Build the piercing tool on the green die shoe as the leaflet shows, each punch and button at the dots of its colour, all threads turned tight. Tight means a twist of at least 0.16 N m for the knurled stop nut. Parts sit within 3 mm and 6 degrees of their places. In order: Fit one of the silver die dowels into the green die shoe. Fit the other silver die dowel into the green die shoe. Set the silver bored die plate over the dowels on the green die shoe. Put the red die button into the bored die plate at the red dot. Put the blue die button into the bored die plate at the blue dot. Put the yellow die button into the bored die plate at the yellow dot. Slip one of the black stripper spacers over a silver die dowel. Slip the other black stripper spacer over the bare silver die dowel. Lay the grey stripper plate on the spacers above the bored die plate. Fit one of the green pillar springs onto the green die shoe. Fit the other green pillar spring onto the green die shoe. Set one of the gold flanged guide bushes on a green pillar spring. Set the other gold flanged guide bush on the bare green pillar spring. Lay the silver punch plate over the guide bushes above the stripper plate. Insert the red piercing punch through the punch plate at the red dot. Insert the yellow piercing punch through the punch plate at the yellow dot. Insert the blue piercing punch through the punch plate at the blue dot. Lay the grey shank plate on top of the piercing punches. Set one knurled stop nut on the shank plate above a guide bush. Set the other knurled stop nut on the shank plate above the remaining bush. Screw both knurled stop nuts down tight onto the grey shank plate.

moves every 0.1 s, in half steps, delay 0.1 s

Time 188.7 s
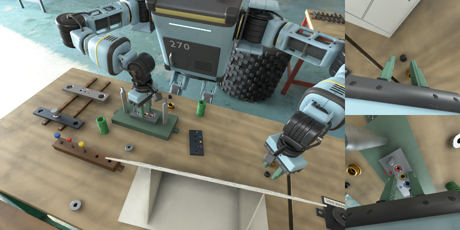C545 R475642391498600500441499419030e412577431 L586649333500600500470500596035e640574384

R503498503
R509490517e500488500
R520482536500502500505e500484500
R539486566500506500500e504490496
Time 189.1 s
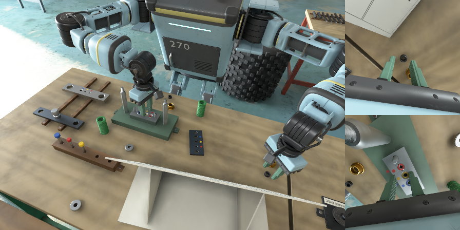C545 R477640395498600500440499420030e412575431 L586649333500600500470500596035e640574384

R554496591500510500500e510500490
R561504604500510500500e521508481
R562510605501510499500e534512474
R562518605501510499500
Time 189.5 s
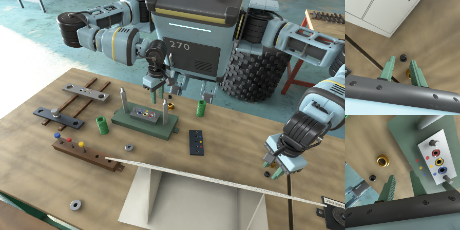C545 R490641415498600500435499424035e416576427 L586649333500600500470500596035e640574384

R558522595501508499500
R543526570503506500500
R525528541
R509520517500502500500
